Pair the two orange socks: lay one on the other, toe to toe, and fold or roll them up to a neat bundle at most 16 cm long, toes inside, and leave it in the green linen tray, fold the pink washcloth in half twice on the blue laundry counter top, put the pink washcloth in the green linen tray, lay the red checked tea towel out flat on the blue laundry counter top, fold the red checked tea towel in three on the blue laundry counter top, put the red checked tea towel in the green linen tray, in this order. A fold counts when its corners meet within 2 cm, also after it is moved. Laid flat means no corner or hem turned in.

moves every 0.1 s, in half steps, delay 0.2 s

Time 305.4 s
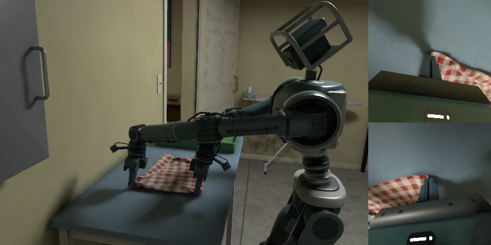C514 R517633521485598510479507402002e555578584 L455633534484598510521493598002e523562486

hold
hold
R500498500
hold
R500500500
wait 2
R507480510499496498500 L507478501500496496500
R516456518499492498500 L514456502498492492500
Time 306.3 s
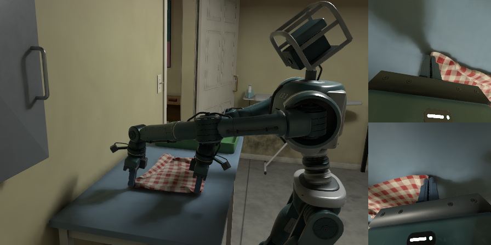C514 R517633521485598510479507402002e555578584 L455633534484598510521493598002e523562486

R523438526497488499500 L521438501497490490500
R527430531496488497500e488468551 L525430500498488488500
R528426533497488495500e487452548 L527424500498486488500
R528426533497486495500e487436548 L528424501495486487500
R528426533498486496500e492440549 L528424501495486487500
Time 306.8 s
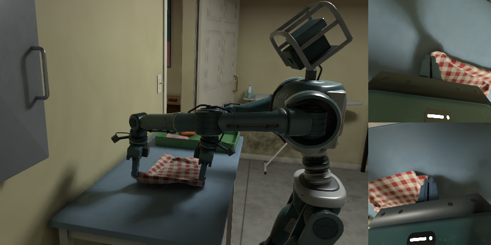C514 R522620526485599507487505401002e553573593 L459620535491599508513493599002e523555484

R528426533498486496500e496438545 L529424503498486488500
R528424533497486495500e500436543 L528424501498486488500
R528424533496486497500e505432545 L529424499495486487500e505478504
R529426534496484497500e509436547 L534424500496484488500e507460501
R528424537496482497500e516432548 L536426499497482490500e511448492
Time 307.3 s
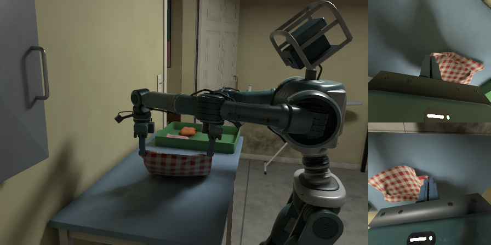C514 R530599535488599502501503400002e551556606 L467599535502600505499495600002e524543484

R529424539497480499500e519442549 L541422497500480491500
R530424541496478502500e521456550 L545424495502478490500
R531424542496476502500e529446550 L546424494502476490500
R530424545497474504500e532446549 L551424494503476492500
R530426545497472504500e533460550 L555424494503474494500
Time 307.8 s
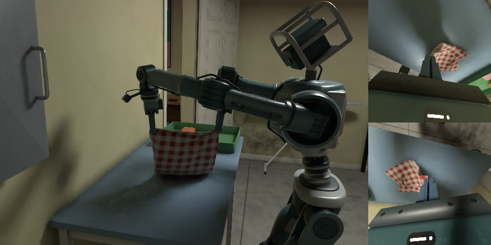C514 R538578546487599496519499402002e556540620 L477578534510599504481498598002e526532481

R530426545496472505500e540458551 L557426493503472494500
R530426545497472506500e544458549 L559426492503472492500
R531426547497472508500e549458547 L559426492504472491500
R531426547497474506500e553460545 L559424492504472491500
R532426544497472506500e548470540 L559426492503472492500
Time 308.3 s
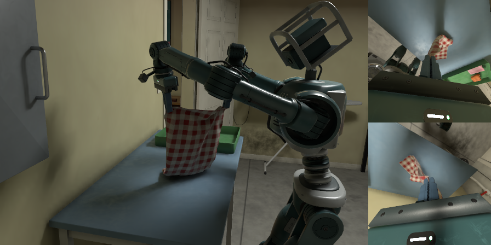C514 R547556558484598489544497410002e566527635 L493557532515598510456497590002e531522471

R533430541497472506500e551470537 L564430489503472492500
R536436538497472506500e546478532 L570436488504470491500
R541442531496472505500e534492527 L578444486507470492500
R542450525496470505500 L585450485507472492500
R546462519493470504500 L591460484507472492500
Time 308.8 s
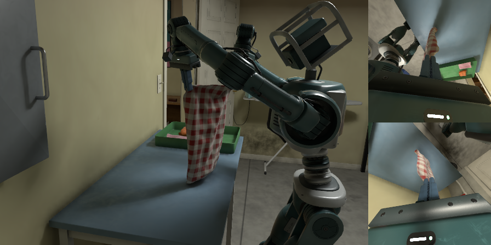C514 R556537571481596481567498425002e580518646 L511537530518597518433498574002e538514462

R548470513490472503500 L596468481508472494500e541488440
R548474509490474503500 L600474479508472494500e545490440
R548474506492472502500 L601476481508472494500e546496445
R547476507490472503500 L601476481510472493500e544498450
R548476509490474503500 L599476482509474491500e545500452
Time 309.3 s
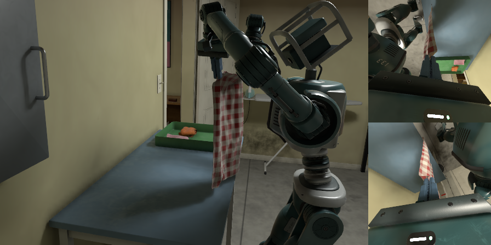C514 R569526576484594469585496447002e586519652 L536526525517594530416498554002e549510446

R548478509490474503500 L599476482509474491500e544500459
R546478505488474504500 L595476482509476491500e541502463
R536482504491480505500 L574480486507480492500e534502471
R525488505495486503500 L551488489505486493500
R513494502 L527494495
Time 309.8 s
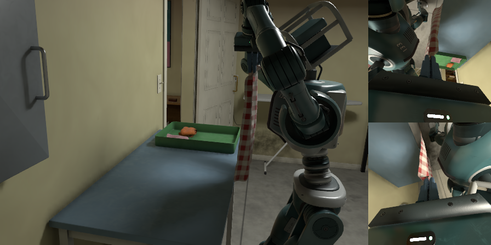C514 R582519578491590456596496471002e590522656 L564519520514590542405501531002e561510434

R503498501500498500500
hold
hold
L500500500500498500500
hold
